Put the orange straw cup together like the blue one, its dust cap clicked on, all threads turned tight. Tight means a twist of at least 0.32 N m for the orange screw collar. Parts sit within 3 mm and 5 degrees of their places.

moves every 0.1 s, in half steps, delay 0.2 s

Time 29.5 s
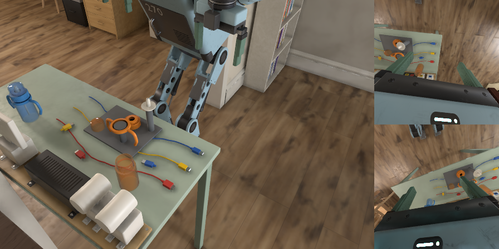C544 R444595491501600500575499434110e388553544 L519597415500600500574500433110e582557457

hold
B503502504
B510506515
B520511530
B530516545
B537521556
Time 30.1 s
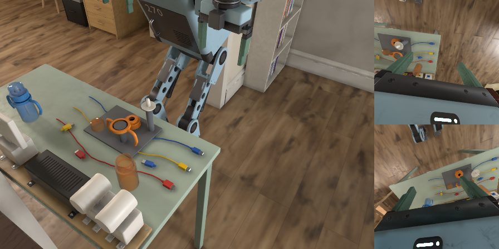C544 R446595485501600499578499438110e388553534 L525596413500600500577500437110e586557456

B542525564
B545528569
B546528571
B545527569
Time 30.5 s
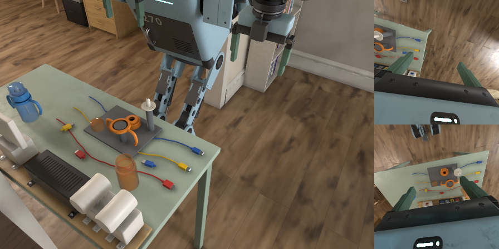C544 R459595456501600500588499453110e392553494 L550597400500600500588500452110e602557455

B541525563
B535521554
B527516543
B518511529
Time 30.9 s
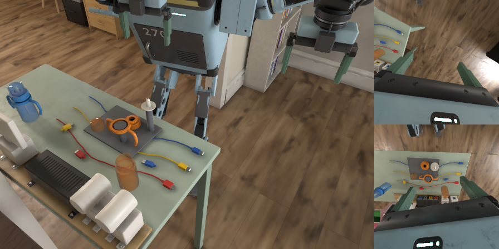C544 R478595429501600500596500471110e405553454 L578597392500600500595501470110e618557457

B509505514
hold
hold
hold
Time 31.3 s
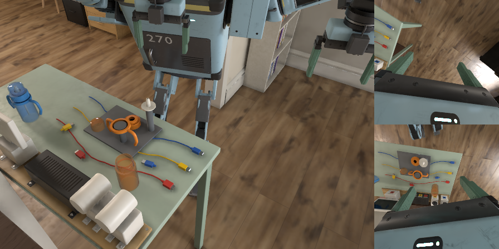C544 R485595423501600500597500477110e410553444 L587597391500600500597501476110e623557458

hold
hold
hold
hold
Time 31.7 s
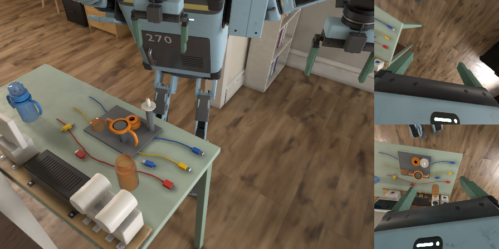C544 R484595424501600500597499476110e410553444 L586597392500600500597500475110e623557458

R492508501 L501524516504494504500
R484518499 L503550532509486509500
R480526496500498500500 L503564538515480513500
R478526498500496500500 L500570542517476516500
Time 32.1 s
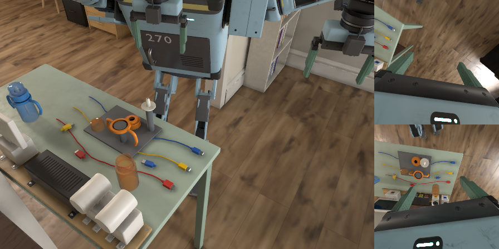C544 R483597423501600500597499477110e408554444 L586602395496600503598504480110e626562459

R476526500500496500496 L494574544519474516497e531596509
R476528498500494500500 L483572537520474518500e519554516
R476530498500492500500 L475568530522472518500e506494525
R472532497500492500497 L473568528522470518500e500472524
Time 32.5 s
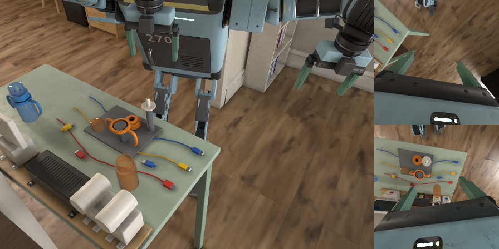C544 R478603423501600500598499480106e403558444 L585618404482597515598518501107e632579461

R466542499500490500500 L457580526528462525500
R462550499500486502497 L438590521535452533497
R460556496500484502500 L419586507539446536500
R458556496500482500500e461530509 L408574492537446535500
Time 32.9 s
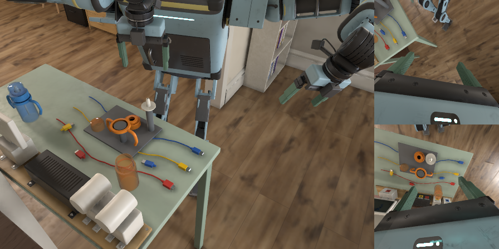C544 R470612423500600500599500488100e396564444 L575635410458587527588532534104e632578463

R458556496502480500500 L399562483537446535500
R460556498502480500495 L396552477539446536500
R462558499500482500500 L391546466539446536500
R462558497500482500497 L387540460537444535496
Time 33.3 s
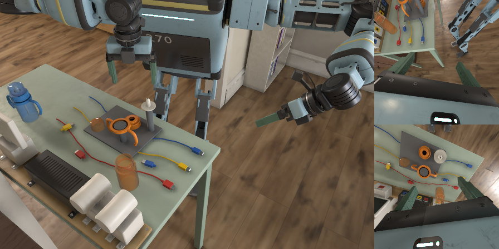C544 R463623422500600500600500501095e389569445 L556648407430566526561536571104e632589458

R464560497500482500500 L384534455535446533500
R466560499500482500500 L382530453535450533500
R466562499500482502500 L380524451531454531500
R470562497500484502496e479530512 L382522451528458527497e450590471
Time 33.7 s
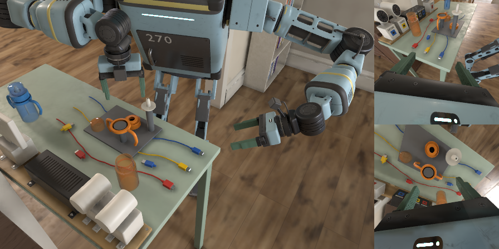C544 R454638421501600501599499516092e381581448 L528657397407536506513518597100e627617452

R474562498500488500500e485528509 L382522453520466520500
R478558498500490500500 L384522455513476513500
R484552499500492500500 L381520459507488507500
R490542499 L381518461502496502500
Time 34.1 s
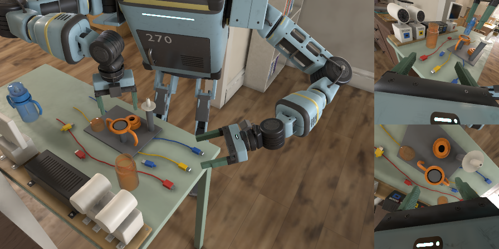C544 R448651421500600501596500526088e377588450 L502662388403522487487500599097e614636443

R494534499 L385518466498498500500
R498526500 L390518472496498500497
R500514500 L413514480
L439510486
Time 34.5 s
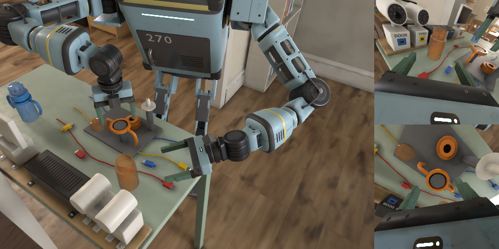C544 R446659420500600501596500528088e376591450 L480666381403521486485499599096e599643433

L467504491
Le491492487
hold
L502500498
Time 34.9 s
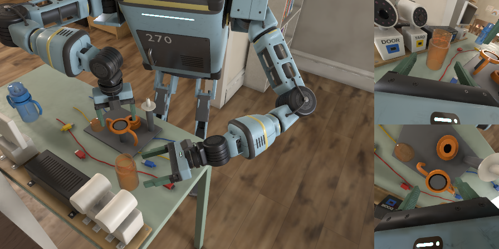C544 R446660420500600500596500528088e376592450 L468668379403521485485500599094e587645426

R500500500500500500497 L498500500
R502510498 L480502496
R504522496 L463506493500502500489
R502524498 L453508490
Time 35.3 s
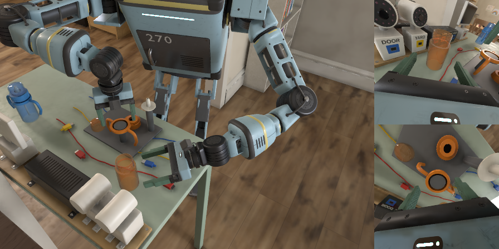C544 R447660420500600500596500528085e376593450 L466668379403521485485500599094e586645425

R500518500 L451510492500500498494
R500512500 L460508494
R500508500498500500497 L476506496500500500500
L490504499
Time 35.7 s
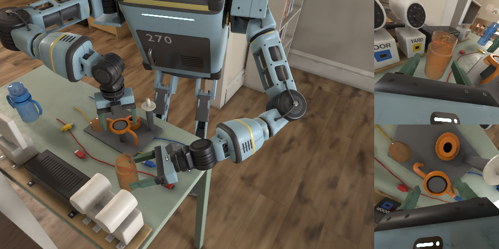C544 R447665420500600500596500528085e377595449 L456670377403521486485500599078e576646421

R500502500
R500500500500500500473 L500498500500500500476
R500500500
L500500500
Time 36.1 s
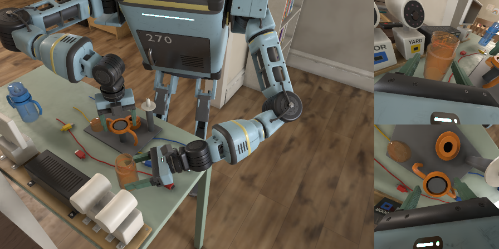C544 R447665420500600500596500528068e377596449 L455670377403521486485500599064e575646421

hold
hold
L500500500500500500494
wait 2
R500482500
R500458500
R501430494500506500500e500458502
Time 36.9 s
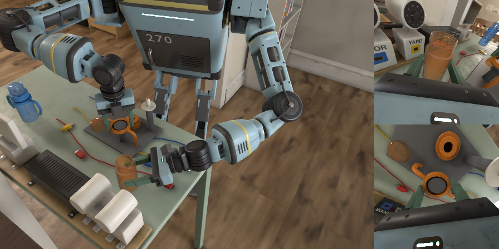C544 R447664420500600500596500528064e376595449 L455670377403521486485500599059e575646421

R503410486502512500500e504444500
R509400467502524500500
R513400445500536500500
R519416423500544500500
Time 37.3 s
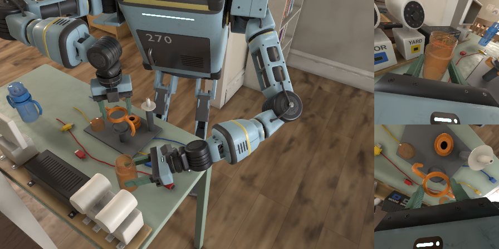C544 R447648418500600500598500521064e377587450 L455670377403521486485500599059e575646421

R523436406500546500500
R524466392500548500500
R524494388498548500500e574498458
R523532396498544500500e574516460
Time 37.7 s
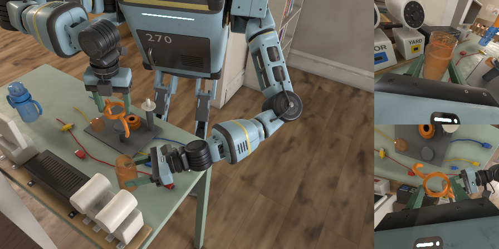C544 R452631400500600501599500488064e386579444 L455670377403521486485500599059e575646421

R520560411498540500500e567530466
R513572441498530502500
R505570466496518502500
R501562486498508500500
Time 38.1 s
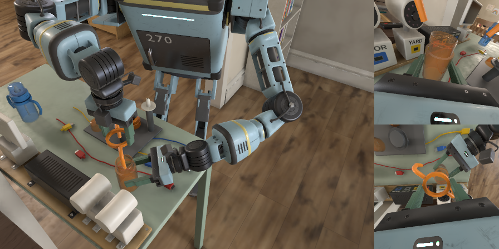C544 R457641378501600501589500455064e405584435 L455670376403521486485500599059e575646421

R500548496
R500526498
hold
hold
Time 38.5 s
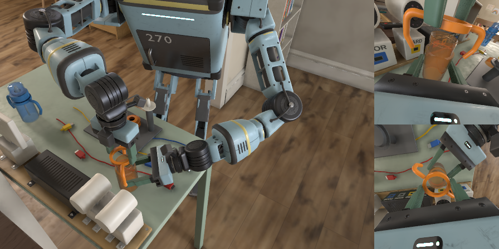C544 R457651376501600500588499452064e406589434 L455670377403521486486500599059e575646421

hold
R500502500502500498500
R500506498508500497500
R502510498512500495500
R502510496513500493500
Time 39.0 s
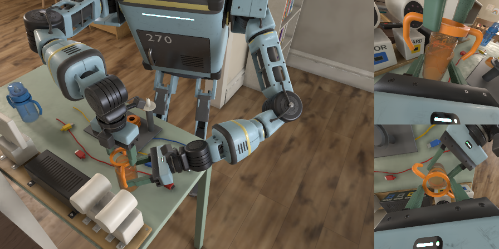C544 R457652376502600503588500452064e407590433 L455670377403521486485500599059e575646421

R500508498510500495500
R500508500
R502508502
R504506504498500500500
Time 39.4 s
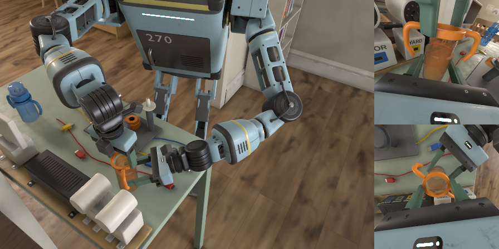C544 R458654375505599511588500452064e410593432 L455670377403521486485500599059e575646421

R503504506496500502500
R502504504491500505500
R500506502487500507500
R500508500487500507500
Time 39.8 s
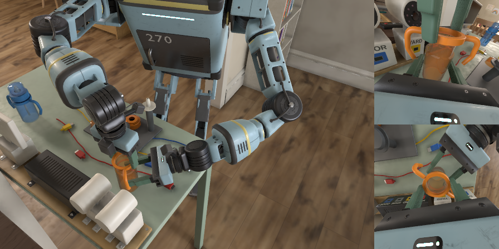C544 R458655376503600507588500452064e408592433 L455670377403521486486500599059e575647421

R500510498491500505500
R500510498496500502500
R500512500
R498512500
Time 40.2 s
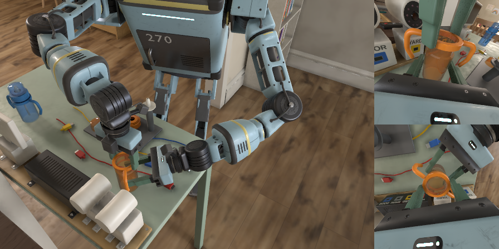C544 R458657376500600500588500452064e407592433 L455670377403521486485500599059e575646421

R498512500
R500510498
R500510498
R500512500
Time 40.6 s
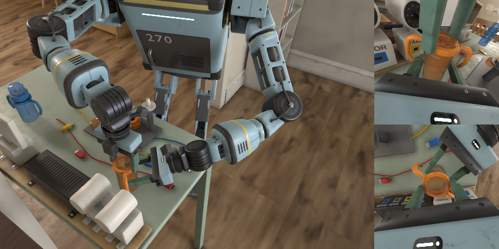C544 R458659376500600500588500452064e407594433 L455670377403521486485500599059e575646421

R500512500
hold
hold
R500500500
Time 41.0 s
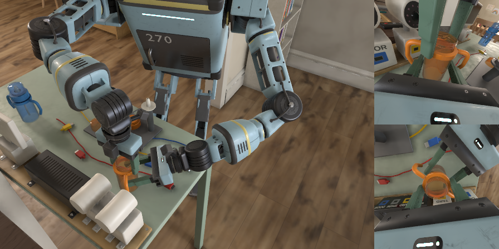C544 R458661376500600500588500452064e407594433 L455670377403521486485500599059e575646421

hold
hold
hold
R500500500500500500514
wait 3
R500494500
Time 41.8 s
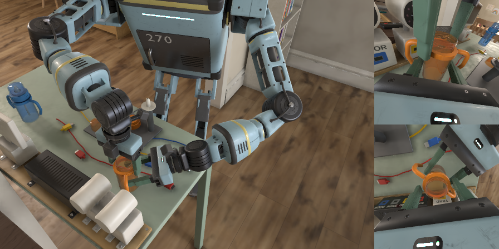C544 R458661376500600500588500452078e407594433 L455670377403521486485500599059e575646421

R500474502
R501450510500500500494
R507432531
R511426557500500500491
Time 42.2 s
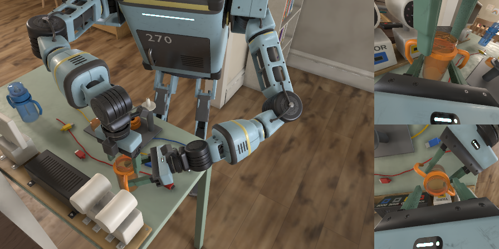C544 R458655377500600500588500452073e406591434 L455670377403521486486500599059e575646421

R517436580
R521452596500500500492
R525468607
R524478611502500500492e472472518
